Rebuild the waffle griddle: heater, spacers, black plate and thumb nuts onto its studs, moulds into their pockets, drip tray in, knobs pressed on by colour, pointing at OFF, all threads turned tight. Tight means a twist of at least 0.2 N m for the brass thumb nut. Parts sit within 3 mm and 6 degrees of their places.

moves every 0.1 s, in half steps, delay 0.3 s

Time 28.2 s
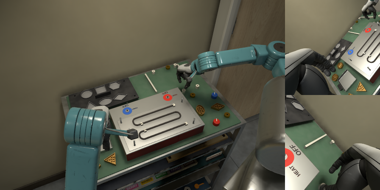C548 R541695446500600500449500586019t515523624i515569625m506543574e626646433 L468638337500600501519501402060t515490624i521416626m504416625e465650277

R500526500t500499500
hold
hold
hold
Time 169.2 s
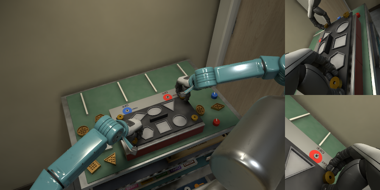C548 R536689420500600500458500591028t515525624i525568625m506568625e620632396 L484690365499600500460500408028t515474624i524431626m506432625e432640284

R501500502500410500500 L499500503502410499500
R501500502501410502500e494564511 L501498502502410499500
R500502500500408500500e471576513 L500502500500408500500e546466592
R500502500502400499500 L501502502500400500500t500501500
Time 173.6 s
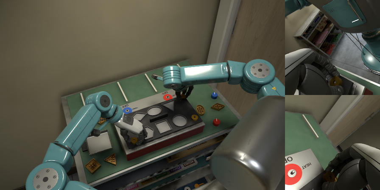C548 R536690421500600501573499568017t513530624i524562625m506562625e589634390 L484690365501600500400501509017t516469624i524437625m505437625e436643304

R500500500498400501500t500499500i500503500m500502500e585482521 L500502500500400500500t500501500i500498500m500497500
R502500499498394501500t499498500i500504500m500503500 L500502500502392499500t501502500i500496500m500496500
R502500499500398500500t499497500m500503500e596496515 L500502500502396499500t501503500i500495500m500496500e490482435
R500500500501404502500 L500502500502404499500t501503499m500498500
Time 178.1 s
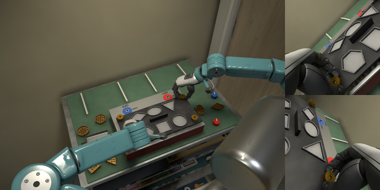C548 R536690421501600501409500541018t514530624i524563625m507563625e629641397 L484690365500600500530500405017t518469624i524437625m505438625e437626294

R501500502500586500500 L498502501502586499500t492481493m500509496
R501498504500586500500 L499502503502586499500e490538508
R501498504500584500500t508520493 L503502501500584500500e495548526
R501498502502558499500 L503500501500558500500
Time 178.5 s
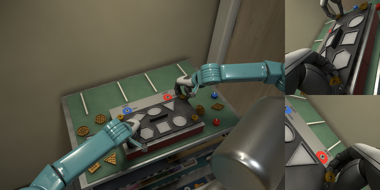C548 R536690420501600500448501586018t512530624i524562625m507564625e622641398 L484690365500600499471499404017t520469624i524437625m506437625e433633284

R503498501500526500500 L504500500499528498500t492482493i498510497m500508497
Rt510521493
L504500499500502500500
hold
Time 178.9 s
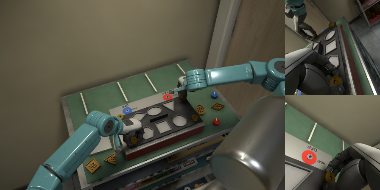C548 R536690421501600500500500600018t511530624i524562625m507564625e610639397 L483690365500600500426500433017t518469624i524436625m506438625e432640287

Rt508518495i499492498m499493498 Lt494484495i499508498m500506498
R497500499t503508498i499497499m500497499 L502500499500500500500t497493498i500503499m500503499
R497500497500496500500t500499500i500501500m500501500 L501500497501498502500t500501500i500499500m500499500
R497500497501492502500t500499500 L501500497501494502500t500501500i500499500
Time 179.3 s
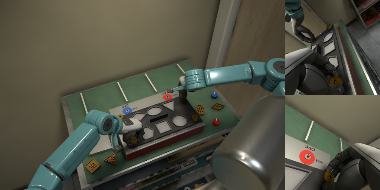C548 R536690421501600499502501600017t513530624i524563625m507562624e609639397 L484690365501600500424500435017t518469624i524436625m506438625e432640287

R497500497501486502500t500498500i500502500m500502500 L501500497500488500500t500502500i500498500m500498500
R497500499500462500500t501498500i500502500m500502500 L501502497500462500500t500502500i500498500m500498500
R497500499499434498500t501496500i500503500m500503500 L501502497500434500500t500503500i500497500m500497500
R502500499500430500500t501497500m500503499e561506502 L502500499500430500500t500503500
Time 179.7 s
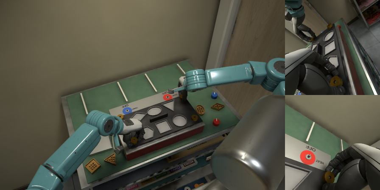C548 R536690420500600500499500600021t512528624i524564625m506564625e610639397 L484690365500600500427500432021t518471624i524435625m505437625e432640287

R502500499501458502500 L501500502501458497500t500503500i500499500m500498499
Rm500501500 Li500501500
Rt501500500i500501500 L498500501500498500500m500500499
Rt502500500m500500501 Lm500501500
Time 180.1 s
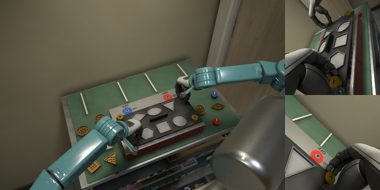C548 R536690420500600500459500591028t513525624i524567625m506567624e619640397 L484690365499600500459500409026t518474624i524432625m505434625e432639284

Lt501500500
L500500500t500500501m500499501
Lt499500500
Rm500501500 L501500497t499500500
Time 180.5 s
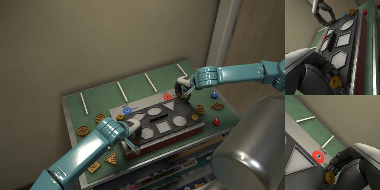C548 R536689420500600500457499590028t513525624i524568625m506568625e621640397 L484690365500600500461500408027t517475624i524433625m505433624e432639284

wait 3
Rt501504500i500495500m500496500 L498500501t498496500i500503500m501504500
R502502499499500498500t501509500m500495500 Lt498495500i500504500
Rt501504500i500494500m500495500 L499500503499502498500m501505500
R500502500500506500500t500503500i500494500m500498500 L498500501500506500500t500496500i500499500m501500500
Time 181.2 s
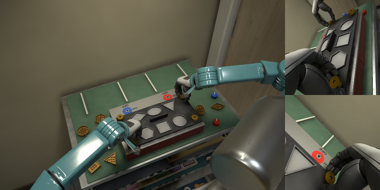C548 R536689420500600500457500590029t514525624i524568625m507569625e621640397 L484690365500600500461500408027t517475624i524433625m505433625e432639283

R500500500500522500500t500504499i499496499m500497499 L500500500500522500500t500495499i499502500m500503499
R499502498500538500500t501517495i498491497m499492497 L500500500500538500500t501483495i498508498m499508497
R497502499500540500500t503528489i497486494m499486494 L500500500500540500500t502473489i498515495m499514494
R500500500500536500500t505530487i497485494m499485493 L500500500500536500500t503470487i498516494m499515493
